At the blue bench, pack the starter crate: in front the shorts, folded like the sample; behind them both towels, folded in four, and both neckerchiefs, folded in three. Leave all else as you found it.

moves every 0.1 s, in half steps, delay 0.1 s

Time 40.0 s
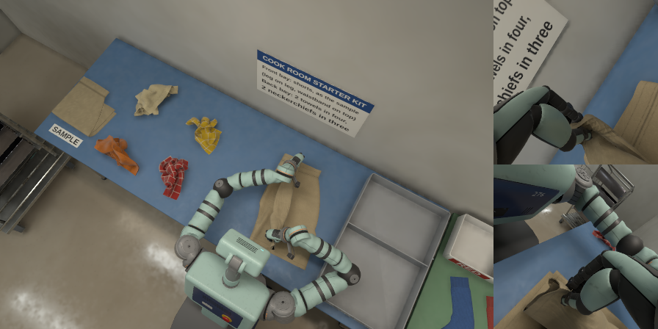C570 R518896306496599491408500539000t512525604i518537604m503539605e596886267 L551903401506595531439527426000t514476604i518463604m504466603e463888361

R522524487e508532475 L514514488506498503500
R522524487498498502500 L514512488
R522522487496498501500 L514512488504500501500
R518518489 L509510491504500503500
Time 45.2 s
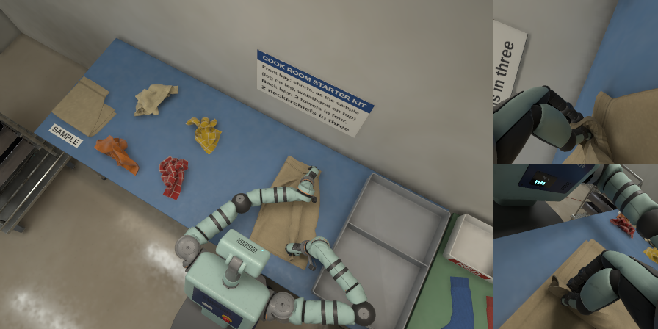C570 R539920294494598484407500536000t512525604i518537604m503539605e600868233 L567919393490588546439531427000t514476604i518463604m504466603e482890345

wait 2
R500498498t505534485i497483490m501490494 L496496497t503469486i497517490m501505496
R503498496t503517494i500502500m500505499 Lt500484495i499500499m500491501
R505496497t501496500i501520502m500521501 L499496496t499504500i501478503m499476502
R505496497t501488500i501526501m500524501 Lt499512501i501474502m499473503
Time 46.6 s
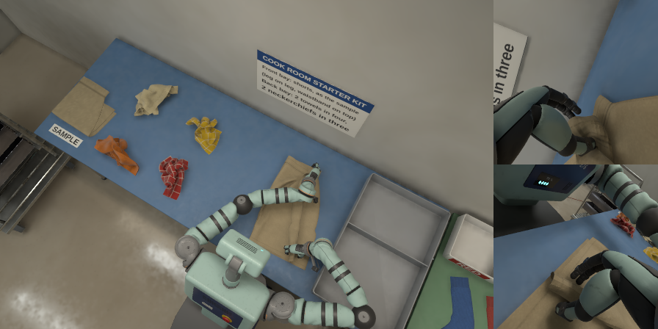C570 R543920293494599484407500536041t513512604i517565605m503566605e600868230 L569918392490588546439531427040t513487604i518434605m503434605e484889343

R503496496
R503496496 L497494495
L496494497
hold
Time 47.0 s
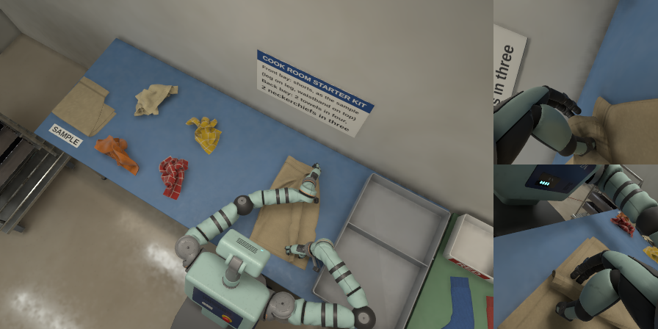C570 R544920293494598484407500536040t513513604i517565605m503566605e599868229 L569918392490588546439531427040t513487604i518434605m503434605e485889343

hold
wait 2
R498496498
L494496497
R498498500
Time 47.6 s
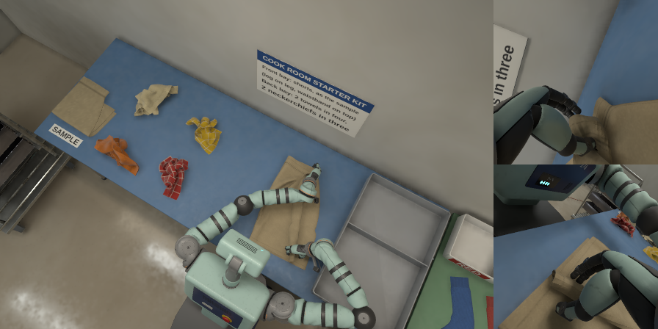C570 R544920293494598484407500536040t513513604i517565605m503566605e599868229 L569918392490588546439531427040t513487604i518434605m503434605e485889343

hold
L494498497
hold
hold
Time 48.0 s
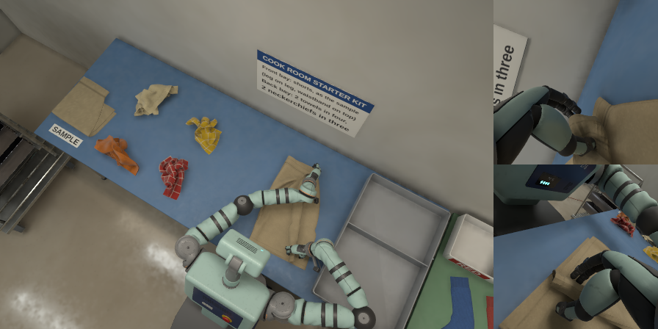C570 R544920293494598484407500536040t513513604i517565605m503566605e599868229 L569918392490588546439531427040t513487604i518434605m503434605e485889343

L494496499
Re508526503
Re509540505
Re507544505 Le505504497
Re507550507
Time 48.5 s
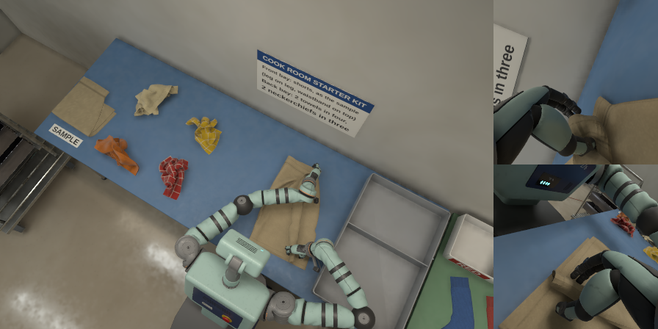C570 R544920293494598484407500536040t513513604i517565605m503566605e600872229 L569918392490588546439531427040t513487604i518434605m503434605e484890343

Re507554505
Re504554511
Re504562513
Re502566514 Le505494495
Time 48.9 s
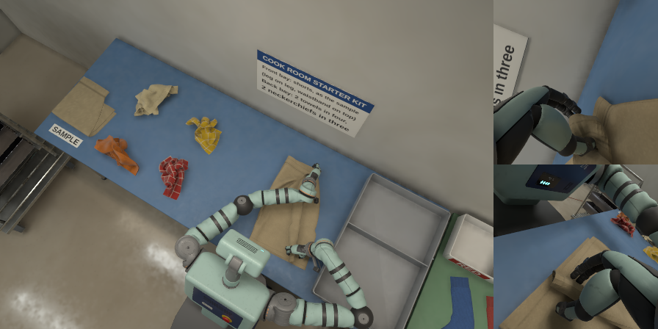C570 R544920293494598484407500536040t513513604i517565605m503566605e602882229 L569918392490588546439531427040t513487604i518434605m503434605e484890343

R496498499504500499500e499550508
R494498497511500496500e498526498
R490500496517500493500
R492500499522500491500
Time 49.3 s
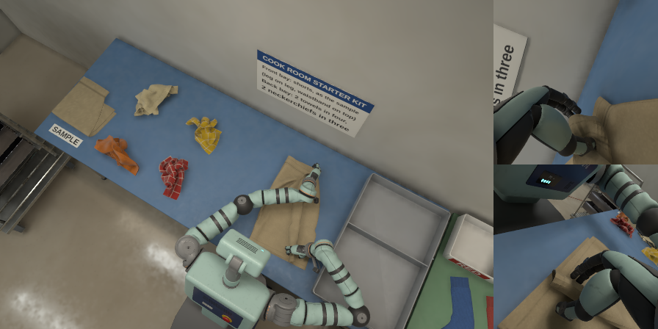C570 R544920293495599487407500536040t513513604i517565605m503566605e602892230 L569918392490588546439531427040t513487604i518434605m503434605e484889343

R492502501522500491500
R490502498524500492500
R490502498524500492500
R492502497522498491500
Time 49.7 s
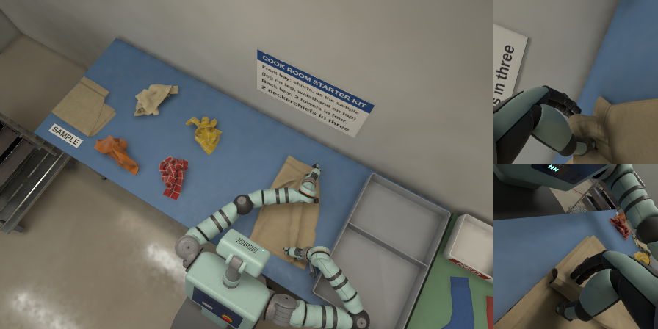C570 R542921293502600505407500536040t513513604i517565605m503566605e601893225 L569918392490588546439531427040t513487604i518434605m503434605e484889343

R501500494515498494500
R511498492507500497500
R516498490502500498500
R518498489502500498500
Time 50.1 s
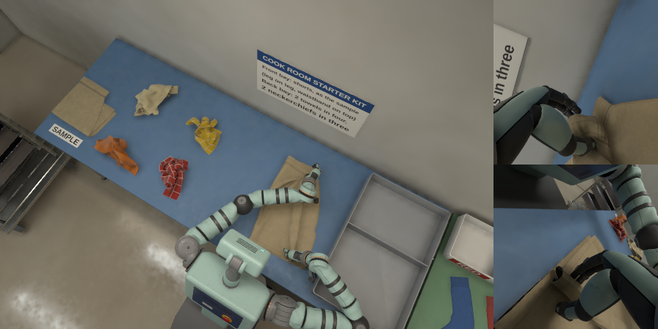C570 R544922292506598516406500535040t513513604i517565605m503566605e600892218 L569918392490588546439531427040t513487604i518434605m503434605e484889343

R518498489
R518498489
R518498489502500498500
R520496489
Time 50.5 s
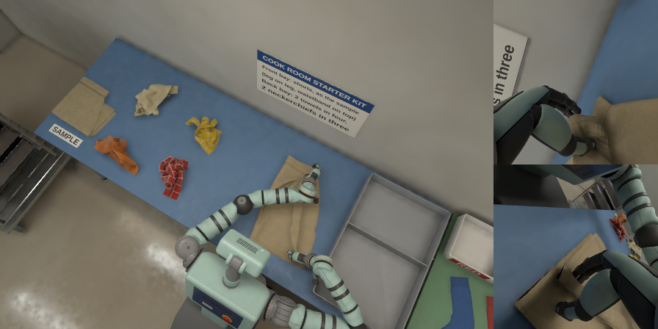C570 R548922291506598517406500535040t513513604i517565605m503566605e599892213 L569918392490588546439531427040t513487604i518434605m503434605e484889343

R520496489
R518498489e495500479
R518498489502500498500e493502479
R518496489e493508481
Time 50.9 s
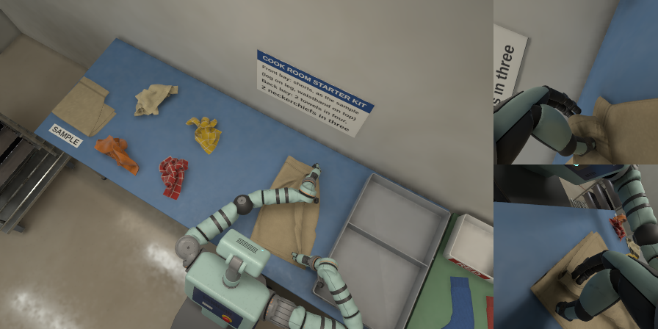C570 R553922288507598519406500535040t513513604i517566605m503566605e596893207 L569918392490588546439531427040t513487604i518434605m503434605e484890344

R518496489502500498500e492510485
R518498489
R514498490
R509498493
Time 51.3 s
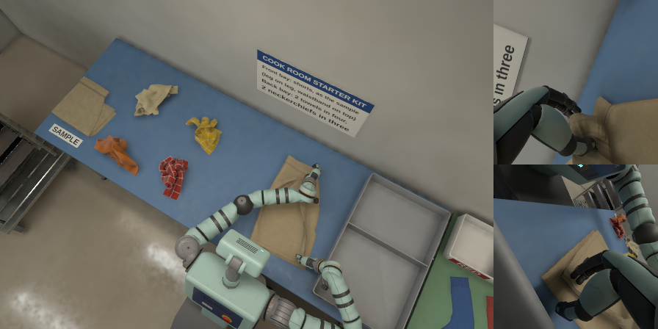C570 R557922286507598521406500535040t513513604i517565605m503566605e595895204 L569918392490588546439531427040t513487604i518434605m503434605e484889343

hold
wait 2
R498496498
hold
Rt500499500i500501500
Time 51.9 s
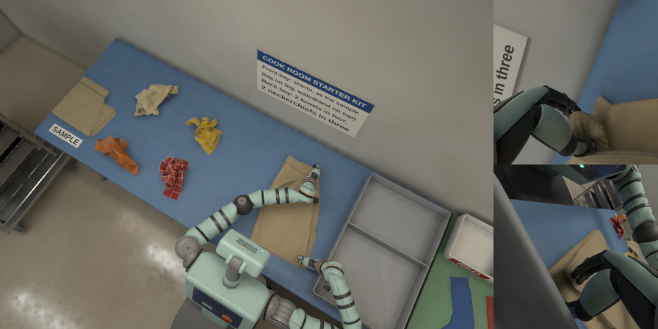C570 R559922286508598520406500535040t513513604i517566605m503566605e595895203 L569918392490588546439531427040t513487604i518434605m503434605e484889343

R496486499t500494500i500506500m500505500 L497492493t500506500i500495500m500495500
R496470501496502501500 L502484490498502498500
R495452503491504503500i500504500 L502474486497502495500t500505500i500495500
R495436507487504504500m500502500 L501468482495502495500
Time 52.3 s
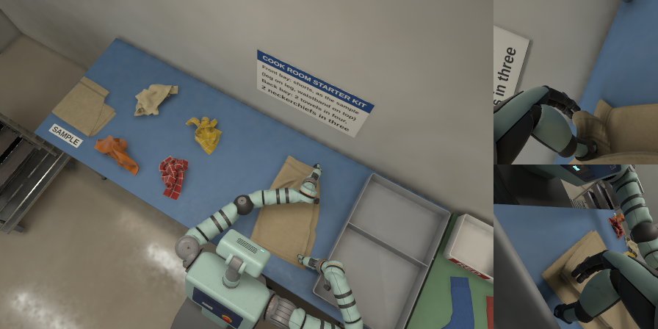C570 R558918286507598518407500536049t513509604i518570605m503570605e595893204 L570916391491589545439531427048t513491604i518430605m503430605e485888343

R496430512487504506500 L497464483495502495500
R496430514487506506500 L492464487495504495500
R496440515489508504500e487406518 L489466490493504495500
R499450518493510503500e491440517 L485470496491504495500
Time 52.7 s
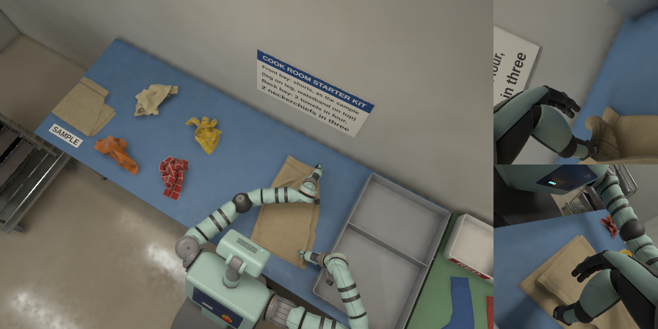C570 R558904289504600508408501540051t513508604i518571605m503571605e596874209 L570909388495591542438530427050t513492604i518429605m503429605e483886345

R503456517497512504500 L482474497491504495500
R503456519497512504500 L482474499491506495500
R505450531495516503500 L475468502489506494500
R509448546493518503500 L469468503487508494500e467490527
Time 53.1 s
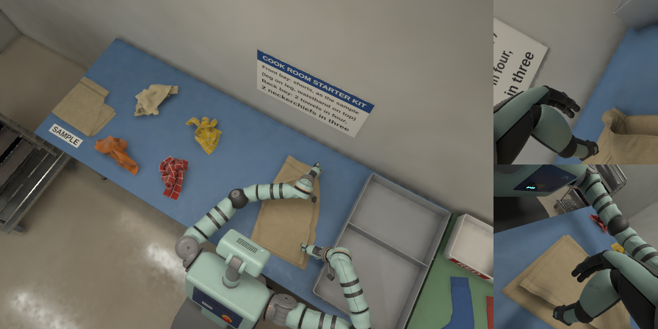C570 R559893294501600503413499550051t513508604i518571605m503571605e598871217 L566903387502594534437527428050t513492604i518429605m503429605e477885351

R508458554496520501500 L467474507487508494500
R508474554498524502500 L466482511489508494500
R510488554500528502500 L468492513490508496500
R513496557504530501500 L472494514492506499500
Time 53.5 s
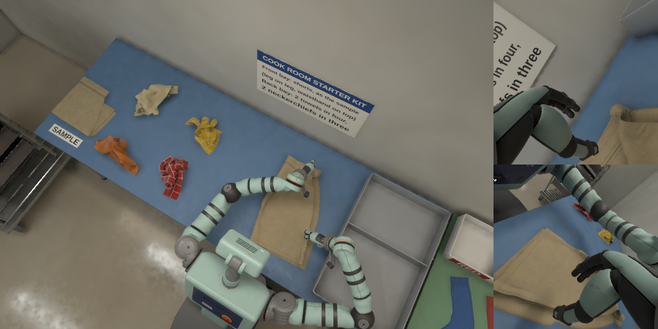C570 R561887305499600499422500563051t513508604i518571605m503571605e601874229 L561900389507596526433524429051t513492604i518429605m503429605e471885356

R515498559506530501500 L471498516492506499500
R514498563504532501500 L469496515494506497500
R516500565504532501500 L467496517494506497500
R516500567506530501500 L467498519492506499500
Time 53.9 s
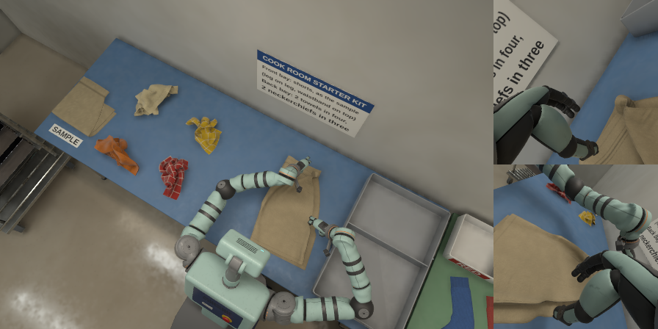C570 R565888319498600501439498579051t513508604i518571605m503571605e601876238 L555900392510597521430522432051t513492604i518429605m503429605e465887360

R518500568506530501500 L469496519492506499500
R518502568504532499500 L471496520494504499500
R516502567504532499500 L473496518494506497500
R514502567506532501500 L473496518492506497500
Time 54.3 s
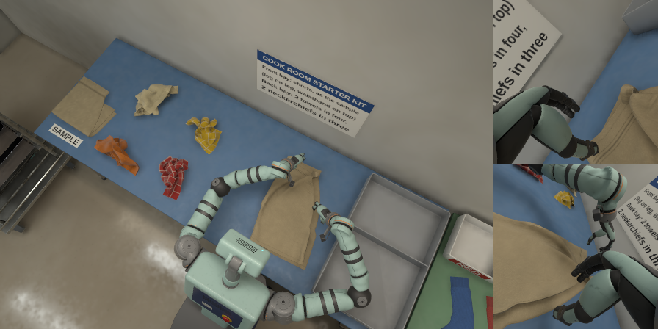C570 R569889334498600503459496591051t513508604i518571605m503571605e601877248 L549899397511598516428519433051t513492604i518429605m503429605e459888364

R514502567506530501500 L475498516494504499500
R512504567506528499500 L479498515496504499500
R510508564506526499500 L482498513498504500500
R510510564506524499500 L482498511498502502500
